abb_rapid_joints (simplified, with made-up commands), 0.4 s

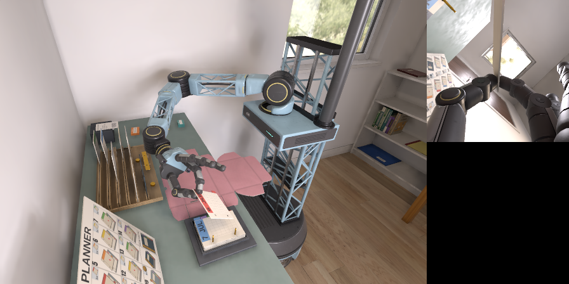R joints 41 94 82 110 -10 37 -134, 587 383 213, -28 95 -12, -68 -11 73, 0, tips 0 -11 175, 30 100 174, 0 8 178, -30 98 175. Torso joints 504. Base. Camera 728 865 717, -31 -78 -55, -94 35 3
MoveAbsJ [41.1,94.4,81.9,109.8,-10.1,36.7,-134.2], v10, fine, tool0;
g_MoveTo 0.0;
Set_thumb [0.0,-11.4,175.2];
Set_index [30.3,99.8,173.9];
Set_middle [0.0,7.9,177.7];
Set_ring [-30.3,97.9,175.4];
Set_torso [504.4];
Set_base [0.0,0.0,0.0];

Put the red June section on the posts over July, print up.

MoveAbsJ [43.6,96.2,77.3,113.2,-5.4,29.6,-126.7], v100, fine, tool0;
Set_thumb [0.0,7.7,165.8];
Set_index [30.3,95.0,175.9];
Set_middle [0.0,-21.9,161.0];
Set_ring [-30.3,97.2,175.7];
